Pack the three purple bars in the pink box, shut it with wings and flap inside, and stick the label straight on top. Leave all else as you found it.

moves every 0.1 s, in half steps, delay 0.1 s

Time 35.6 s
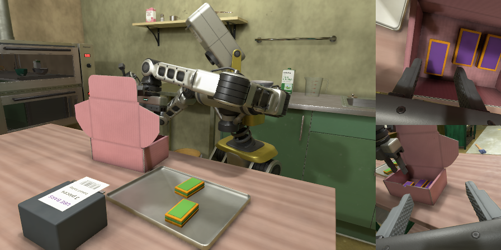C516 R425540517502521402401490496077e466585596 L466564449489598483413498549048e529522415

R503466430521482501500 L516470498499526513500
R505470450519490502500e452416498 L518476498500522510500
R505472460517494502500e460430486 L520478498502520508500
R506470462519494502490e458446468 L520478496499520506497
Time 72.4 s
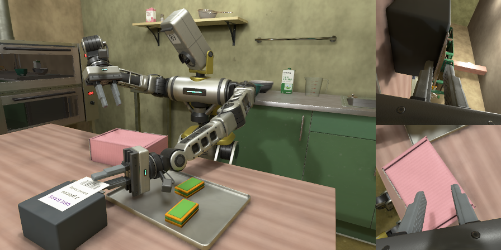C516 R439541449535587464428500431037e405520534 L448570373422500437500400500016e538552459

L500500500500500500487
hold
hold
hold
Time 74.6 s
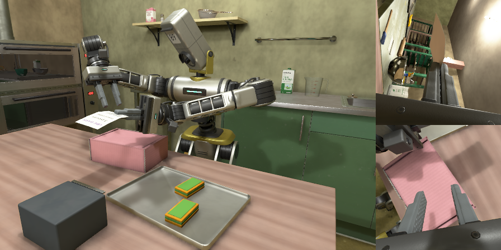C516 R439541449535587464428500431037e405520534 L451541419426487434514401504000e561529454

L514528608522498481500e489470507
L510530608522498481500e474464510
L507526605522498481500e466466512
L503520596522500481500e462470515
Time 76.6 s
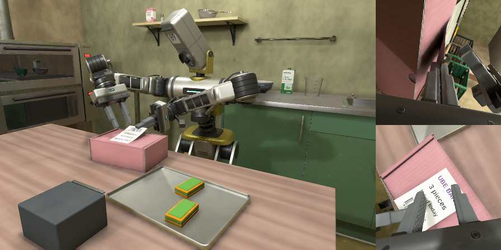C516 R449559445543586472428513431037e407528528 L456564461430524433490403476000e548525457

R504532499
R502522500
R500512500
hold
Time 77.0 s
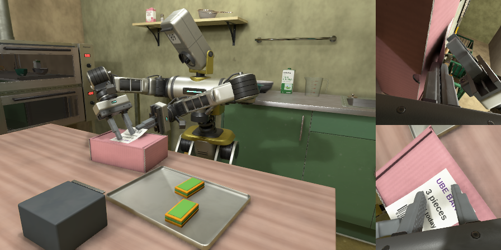C516 R450566444544585473429515432037e407532527 L456565461430524433490403476000e547526457

hold
L500500500500500500513
hold
hold
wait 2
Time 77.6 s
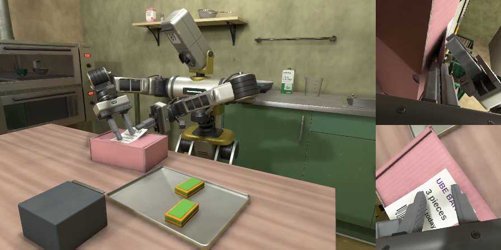C516 R450566444544585473429515432037e407532527 L456565461430524433489403476000e547526457

hold
hold
hold
L503498503
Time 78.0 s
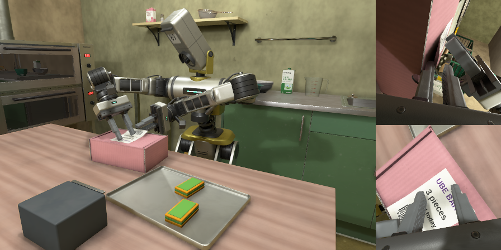C516 R450566444544585473429515432037e407532527 L456565461430524433490403477013e547526457

L510496510
L522490514500498500503
L530486516
L542482503500500500513
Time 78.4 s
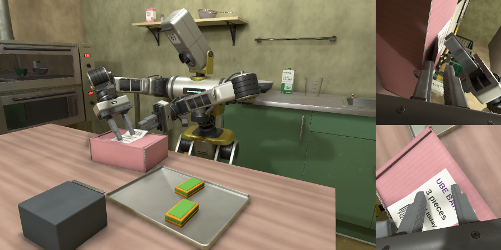C516 R450566444544585473429515432037e407532527 L459563464430524432490403476016e548525457

L554482476
L564482455500500500516e595480493
L568480446
L566480448500500500511
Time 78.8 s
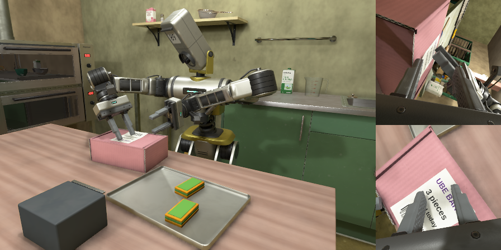C516 R450566444544585473429515432037e407532527 L471559458430524433490403476045e561522455

L561482453
L547486465500500500504
L530492477
L515496486e525494509
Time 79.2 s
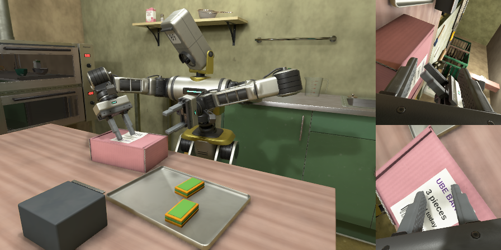C516 R450566444544585473429515432037e407532527 L483556449430524433490403476060e583522458

hold
hold
hold
R498496500498500502500
R501490504495500507500
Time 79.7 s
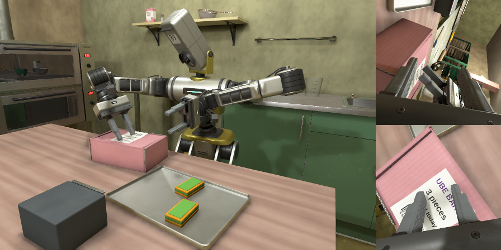C516 R450566444544585473429515432037e407533527 L484555448430524433490403476060e586521459

R509490521489500513500
R516496535485500516500e476480538
R512506528489500513500
R505514511494500508500
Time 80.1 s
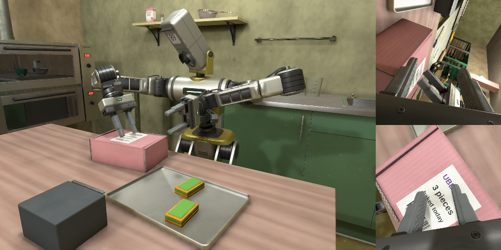C516 R452565448537586466428504431037e404530532 L484555448430524433490403476060e586521459

R500516500
R500512500
R500506500
hold
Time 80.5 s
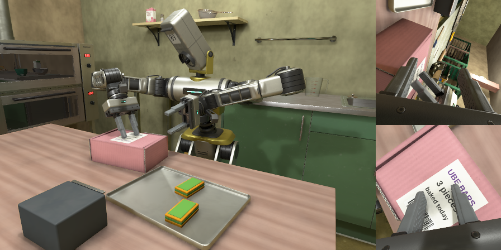C516 R453567449534586463428500431038e403530534 L484555448430524432490403476060e586521459

R500496500
R501486504
R509484521
R516492535
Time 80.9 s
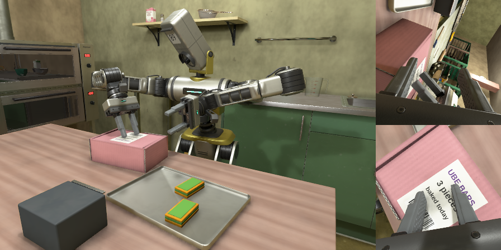C516 R453566450534587464428500431037e403529534 L484556448430524432490403476060e586521459

R514504528
R506514509
R500516500
R500512500
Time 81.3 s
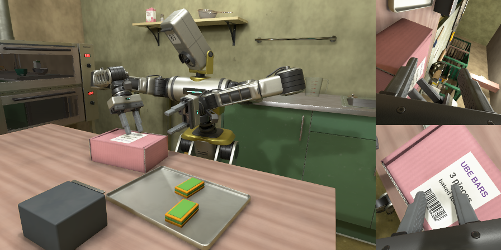C516 R455567455534587464428500431037e401529537 L484555448430524433490403476060e586521459

R500506500
hold
hold
R500494502 L509498494500500500505
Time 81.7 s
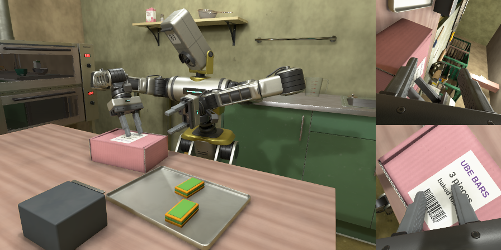C516 R455568455534586463428499431037e401530537 L484555448430524432490403476060e586521459

R498478502502500500508 L520492487500500500515
R493452506 L530486479
R483432514500500500524 L537482475500500500510
R465424526 L543480472
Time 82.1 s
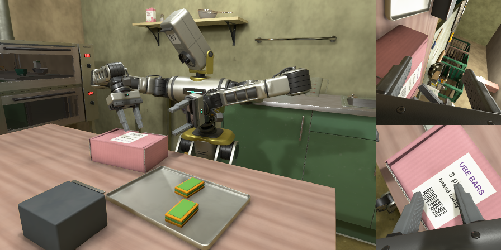C516 R454561456535587464428500431060e401528537 L489553445430524432490403476085e592521461

R453424537500500500517 L541480472500500500505
R452430540 L534486478
R456438534500500500506 L523490485
R468456524 L512494491
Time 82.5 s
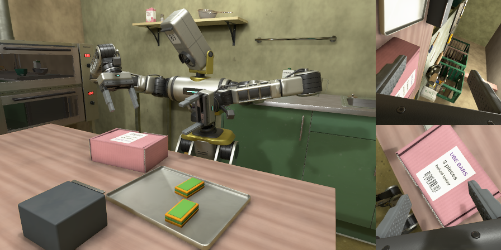C516 R444545463535587464428500431090e399523544 L497550440430524432490403476090e605523467

R481474515
R491490506
hold
hold
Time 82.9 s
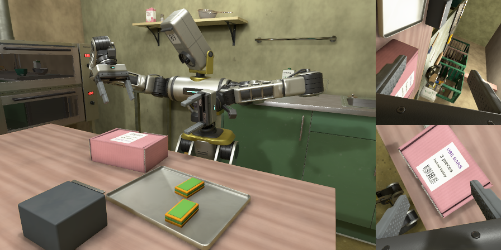C516 R441540466535587464428500431090e398521547 L498549439430524432490403476090e607523468

hold
hold
hold
hold
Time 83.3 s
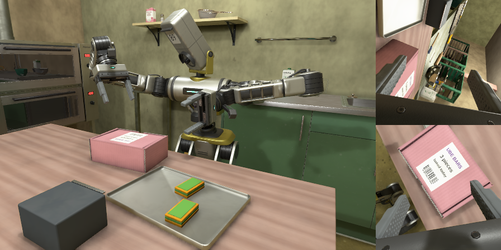C516 R441540466535587464428500431090e398521547 L498549439430524432490403476090e607523468

hold
hold
hold
hold
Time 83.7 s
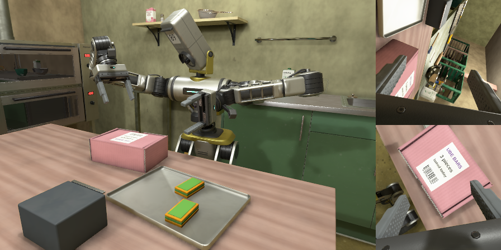C516 R441540466535587464428500431090e398521547 L498549439430524432490403476090e607523468

done
